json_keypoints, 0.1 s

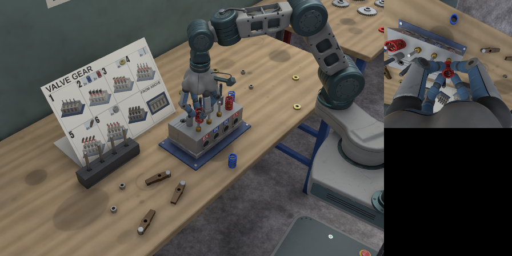R 532 201 183, 0 0 -100, 53 85 0, 24, tips 0 -20 156, 21 0 157, 0 22 157, -22 0 157. Base. Camera -34 1019 996, 44 -60 -67, -81 -58 -1
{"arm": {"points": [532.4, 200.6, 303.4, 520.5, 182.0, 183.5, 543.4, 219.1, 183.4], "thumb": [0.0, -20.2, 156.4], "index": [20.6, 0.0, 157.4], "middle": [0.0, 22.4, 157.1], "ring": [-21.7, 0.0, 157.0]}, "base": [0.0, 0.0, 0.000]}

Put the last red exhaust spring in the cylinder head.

{"arm": {"points": [532.4, 200.5, 285.3, 524.5, 188.5, 165.3, 539.5, 212.8, 165.3], "thumb": [0.0, -12.7, 152.8], "index": [5.5, 2.0, 150.5], "middle": [0.0, 7.4, 149.9], "ring": [-6.8, 2.0, 150.2]}}
